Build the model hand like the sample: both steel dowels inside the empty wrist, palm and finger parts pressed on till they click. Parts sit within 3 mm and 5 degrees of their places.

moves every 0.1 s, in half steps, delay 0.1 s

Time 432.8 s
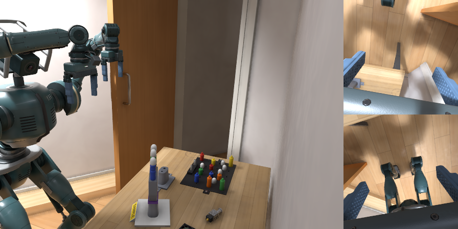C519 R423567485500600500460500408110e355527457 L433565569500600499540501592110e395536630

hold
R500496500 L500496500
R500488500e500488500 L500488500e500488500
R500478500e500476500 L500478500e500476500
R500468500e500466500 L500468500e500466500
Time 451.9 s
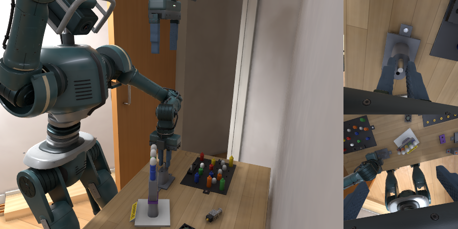C519 R495520444500600500462500408110e428479416 L497633488499600502593502463018e503587560

hold
L500504500
L500512500
L498514501
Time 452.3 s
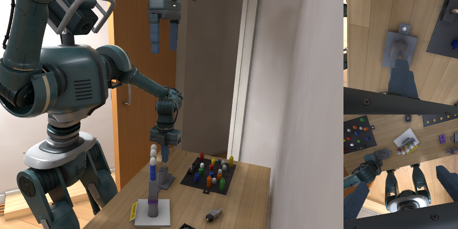C519 R495520444500600500462500408110e428479416 L498629488500600502593501463000e503586560

L498516501
L499522503
L499528503
L497534503
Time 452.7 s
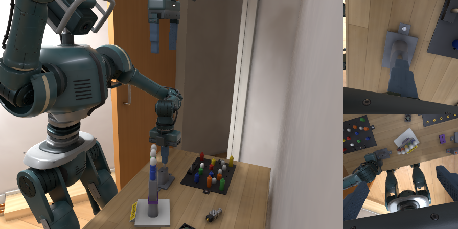C519 R495520445500600500462500408110e428479416 L497631488501600502593500463000e503586560

L497536503
hold
L502502499500500500510
L502502499500500500505
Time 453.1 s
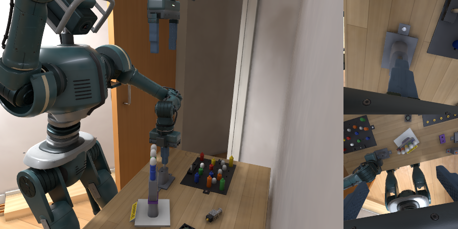C519 R495520445500600500462500408110e428479416 L498631488501600501593499463000e503587561

hold
hold
hold
L501500502
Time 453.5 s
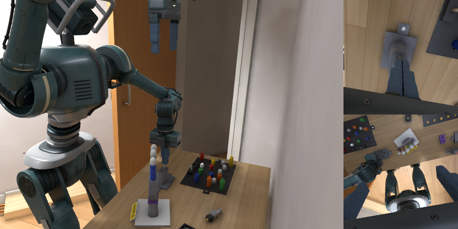C519 R495520444500600500462500408110e428480416 L498631488501600501593499463000e503587561

L506494504
L517488510501500502519
L540490522
L562498535
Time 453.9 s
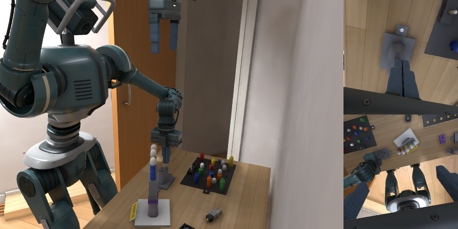C519 R495520444500600500462500408110e428479416 L500630489500600502593500463004e503586562

L577512544500502500500
L582522546501502502500
L574530543
L563536537500502500500
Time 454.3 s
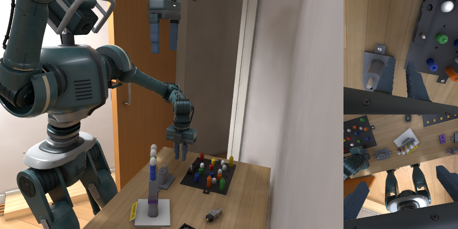C519 R495520444500600500462500408110e428479416 L515632498499600502593502462019e503582570

L540534524
L518524512500500500500
L505514502
hold
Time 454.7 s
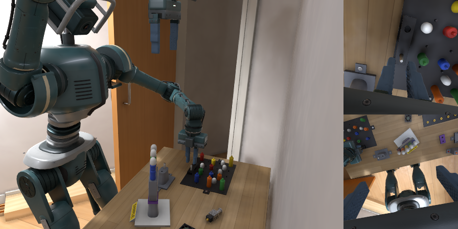C519 R495520444500600500462500408110e428479416 L524639504498600502592502462019e502581573

hold
hold
L500510500
L500522500499500498500
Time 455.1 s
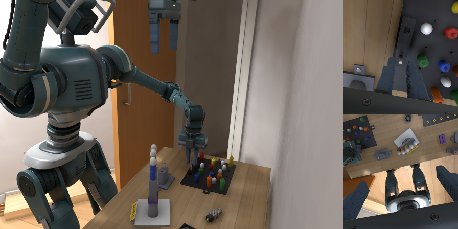C519 R495520444500600500462500408110e428479416 L525640504499600502592502462019e501582573

L500526500
L500522500
L500512500
hold
